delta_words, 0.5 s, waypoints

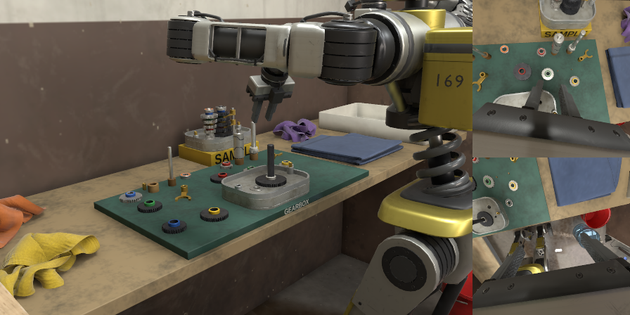R 363 89 1241, 0 100 0, 72 0 70, 110. L 62 236 1182, -22 87 45, 90 0 43, 32. Base. Camera 1228, -1 28 96, 100 3 0

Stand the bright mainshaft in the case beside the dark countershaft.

L left 20 down 20 away 183 cw 33 B500500500
